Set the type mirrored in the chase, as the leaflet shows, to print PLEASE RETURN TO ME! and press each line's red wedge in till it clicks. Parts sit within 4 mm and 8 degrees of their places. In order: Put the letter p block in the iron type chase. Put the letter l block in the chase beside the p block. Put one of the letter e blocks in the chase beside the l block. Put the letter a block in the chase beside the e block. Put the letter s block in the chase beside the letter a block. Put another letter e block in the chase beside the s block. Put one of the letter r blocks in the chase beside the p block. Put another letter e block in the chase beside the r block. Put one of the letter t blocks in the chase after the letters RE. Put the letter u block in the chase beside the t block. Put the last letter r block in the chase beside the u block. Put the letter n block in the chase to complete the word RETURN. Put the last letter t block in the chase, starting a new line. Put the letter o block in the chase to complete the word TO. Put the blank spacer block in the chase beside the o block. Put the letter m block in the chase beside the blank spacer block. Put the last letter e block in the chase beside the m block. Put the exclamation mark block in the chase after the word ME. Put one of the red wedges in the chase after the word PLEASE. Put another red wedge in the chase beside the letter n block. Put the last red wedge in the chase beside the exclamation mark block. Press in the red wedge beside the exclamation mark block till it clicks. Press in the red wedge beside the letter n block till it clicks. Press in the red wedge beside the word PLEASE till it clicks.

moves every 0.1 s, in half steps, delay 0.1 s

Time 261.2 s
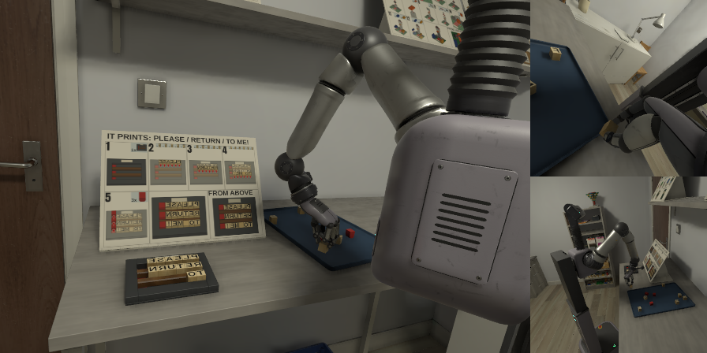C514 R539579428510598516578502437006t513527604i513554606m506537555r492534550e546471425

R359490462507528504500t501511497m500501498r500501498
R357492457506528506500
R358496451506528506500
R361498445506528506500
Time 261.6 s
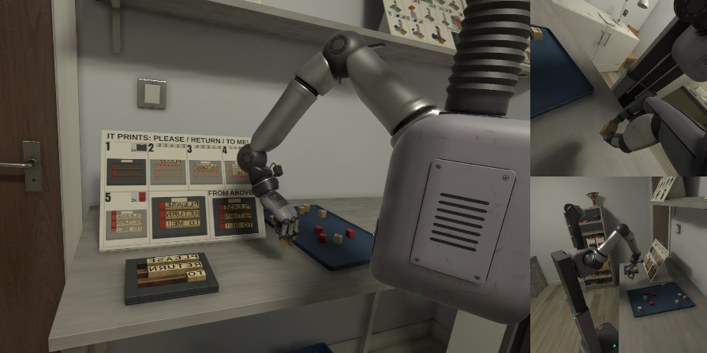C514 R514577422511598518566506425007t513527604i513554606m506538553r492535548e534477421

R363498437508526507500r500501499
R367500430507526508500
R374502423507526508500
R383506421505524507500
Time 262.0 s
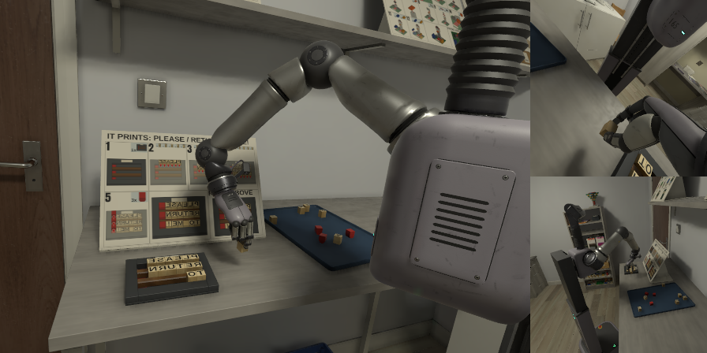C514 R490577411511597520553512416007t513527604i513554606m506538553r492536547e523484413

R398508420505522507500e446544444
R415510427503518506500
R434514437503514506500
R455514453504510505500
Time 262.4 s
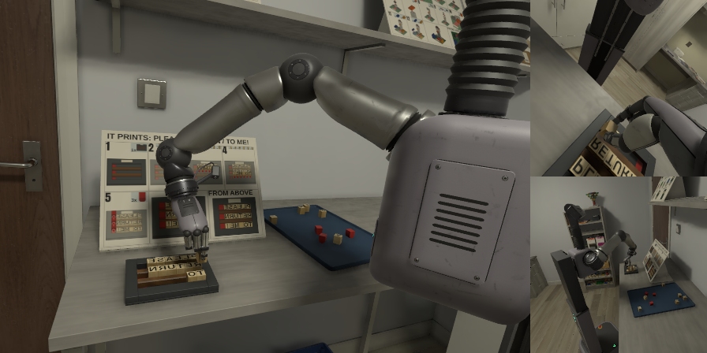C514 R472579397511597522541516410007t513527604i513554606m506538553r492536547e515492404

R477512472
R491506488
Rt502511496i501489496
R500500500499500502500
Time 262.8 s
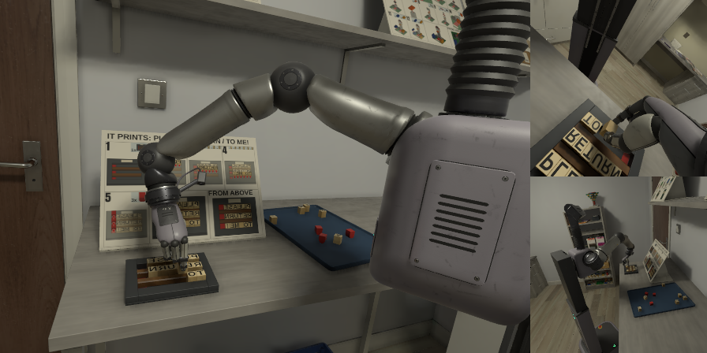C514 R467581393510597523538517409007t513527604i513554606m506538553r492536547e513494402

hold
hold
hold
hold
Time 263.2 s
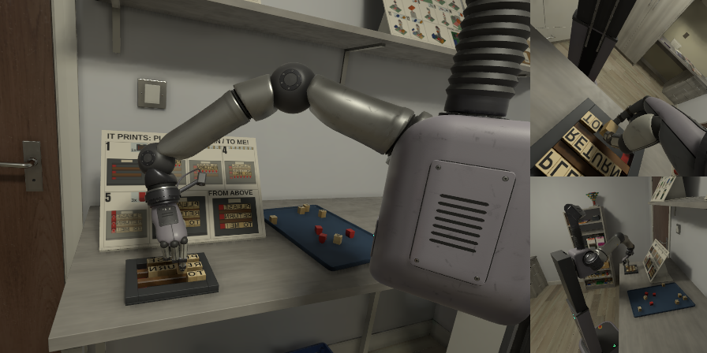C514 R467581393509597522538517409007t514526604i513554605m506538553r492536547e513494402

R503498499
hold
R503498499
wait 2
R500506500499496497500
R498514499497494496500
R498520499
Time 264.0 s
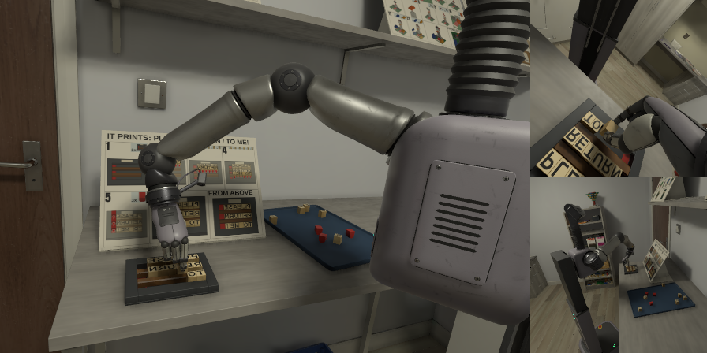C514 R467582393510597522540516410007t514526604i513554605m506538553r492536547e512496402

R498518499
R501516498
R504512497
R504510497496498500500
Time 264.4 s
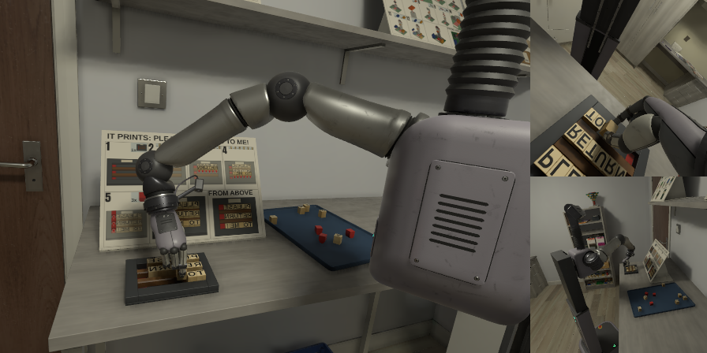C514 R467585393510597521541515410007t514526604i513554605m506538553r492536547e511499402

R504508497490500497500
R502510501483500493500
R501512507480500491500
R501512507480500491500t500511497
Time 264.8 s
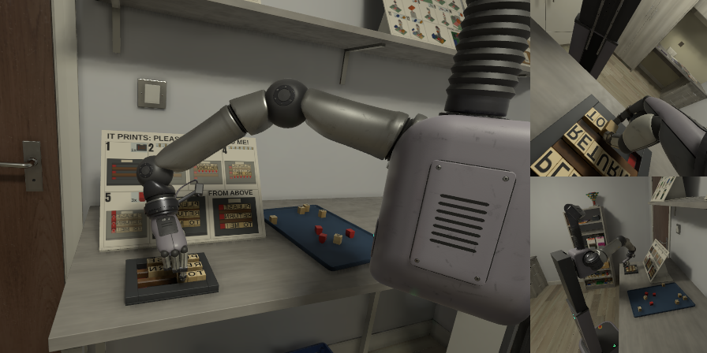C514 R468588394514598511541505409007t514526604i513554605m506538553r492536547e511504405

R502510505483500493500
hold
R502502501
R503500499498500499500
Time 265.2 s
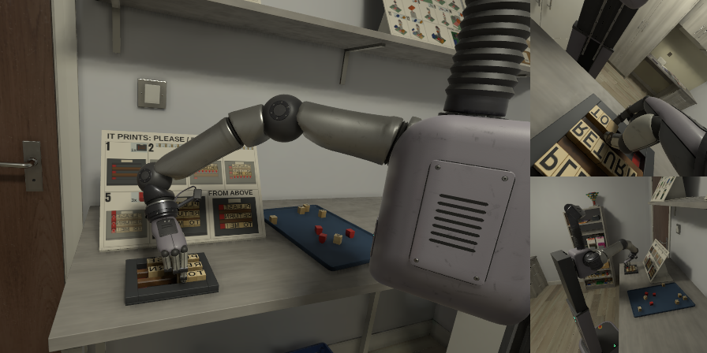C514 R468589394516598506541498409007t513526604i513554605m506538553r492536547e511509406

hold
hold
Rt500509498i501492498
Rt500503499i500497499
R502498496t500499500i500501500
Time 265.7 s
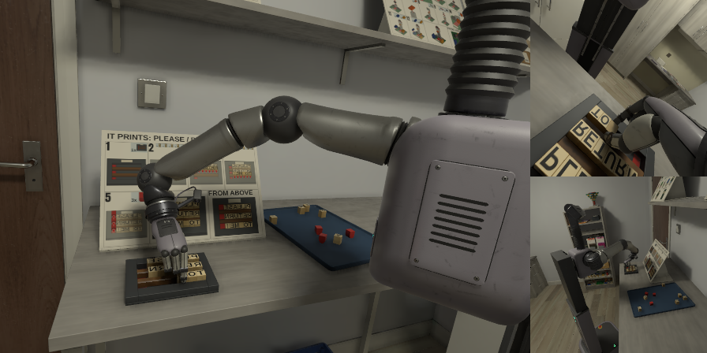C514 R468589394517598505541498409007t513526604i513554605m506538553r492536547e511509407

Rt500498500i500502500
Rt500497500i500503500
Rt500497500i500503500
Ri500502500
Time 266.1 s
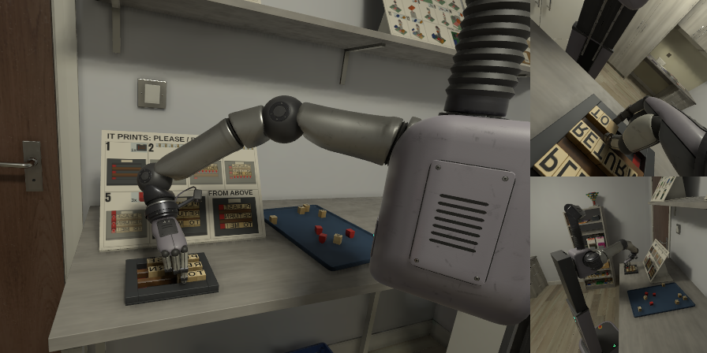C514 R468589394517598505541498409011t513524604i513557605m506538553r492536547e511509406

Ri500501500
Ri500499500
R501498498
R502498496t501498500
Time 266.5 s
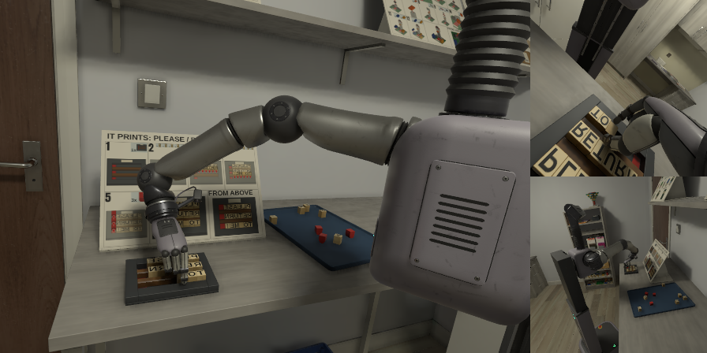C514 R468589394517598505541498409012t513523604i513558605m506538553r492536547e511509406

R502494496
R502488496t500499500
R502478496t500499500i500501500m500500501r500499501
R506466501m500499505r500499504
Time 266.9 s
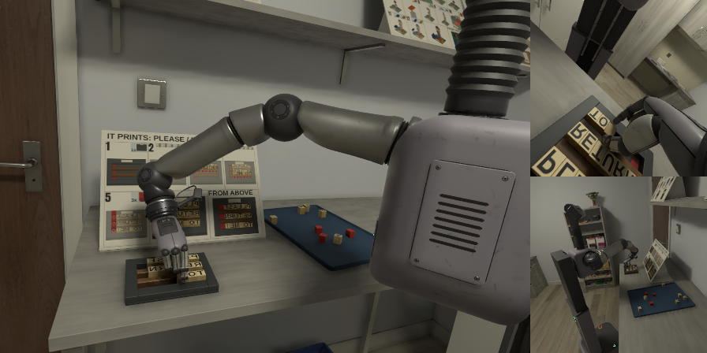C514 R468587393517598505541498409014t513521604i513557605m506538553r492536547e511507407

R524448518501494498500r500498506
R552434539500490496500t499499500i500501500m500500505r500499506
R581430564499484493500m500500502r500499505
R607438580498478492500m500500502r500500503
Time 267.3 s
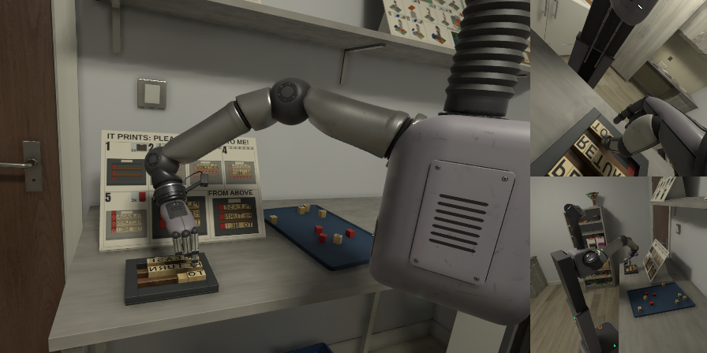C514 R475577400518598506546497411015t513520604i513559605m506537558r492534553e516496411

R622450589500474491500m500500502
R632460592500472491500e568426542
R634468593503474490500m500500502r500500501e570434535
R637474592503474490500e571442532
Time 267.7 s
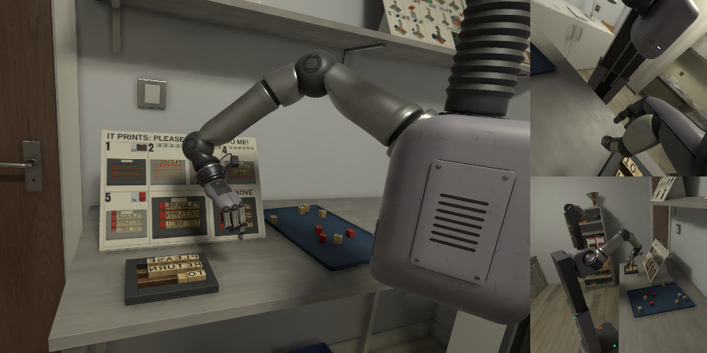C514 R501569418522597510561495421015t512520604i513559605m506537560r492534555e528483419

R637480592505474491500
R637484592506472494500m499500501
R639488591507472495500
R640494589509472496500m500500501
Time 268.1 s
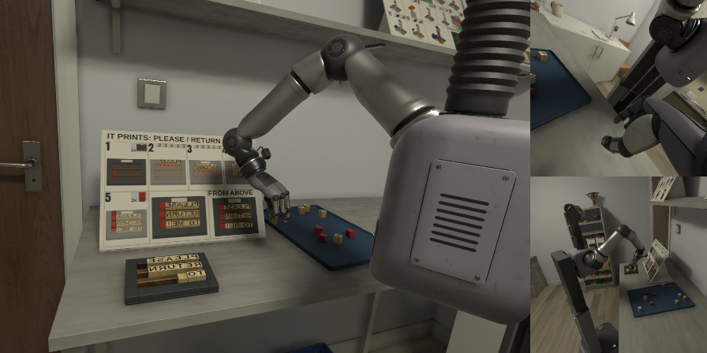C514 R525566435522596517573495431015t512520604i513559605m505537561r492534556e542474425

R641502588509472496500
R638508586510472499500
R630520579510474499500
R619530571510478499500
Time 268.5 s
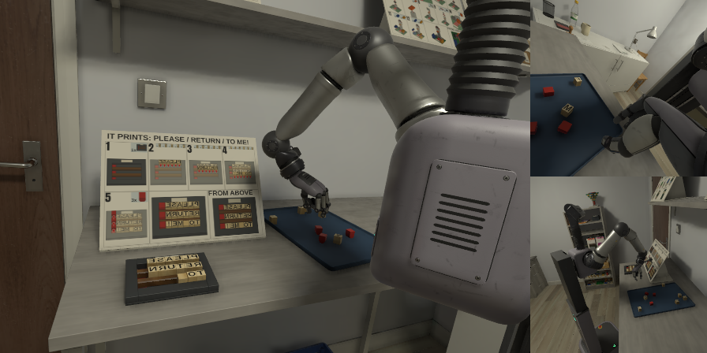C514 R546568449519595524582498442015t512520604i513559605m506537562r492534556e556470428

R593542555507482499500
R565548540504486500500
R536538522504492500500
R516522509
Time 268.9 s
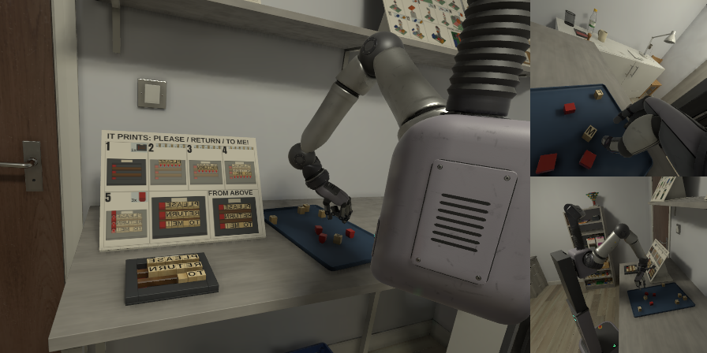C514 R559576457517594529586500450015t512520604i513559605m506537562r492534556e559472432

hold
hold
hold
hold
hold
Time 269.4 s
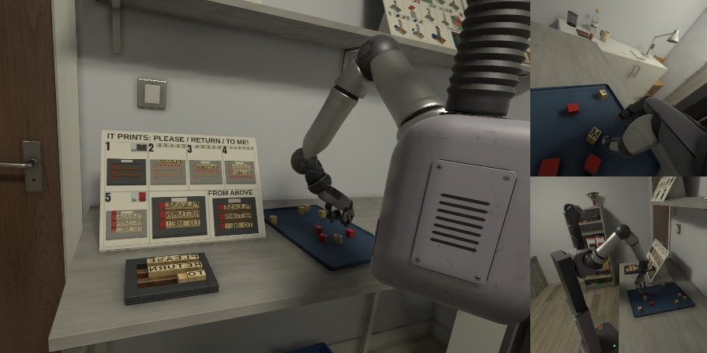C514 R560577457517594530587500450015t512520604i513559605m506537562r492534556e559472432

hold
hold
R499498497
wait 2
R503518504t500498500i500501500
R506538510
R510552515t500499500
R509550516
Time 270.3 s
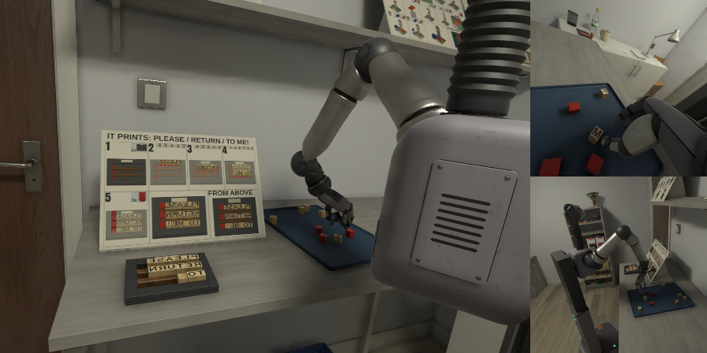C514 R560581458517594530587500450017t512518604i513560605m506537562r492534556e557476434

R508538511
R503526506
R504514502
R502508501
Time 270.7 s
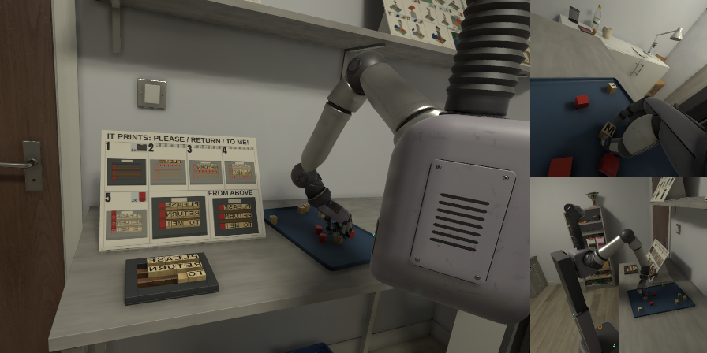C514 R562588461517594530587500450017t512519604i513560605m506537562r492534556e555481437

hold
hold
hold
Rt500504500i500497500
Rt500505500i500496500
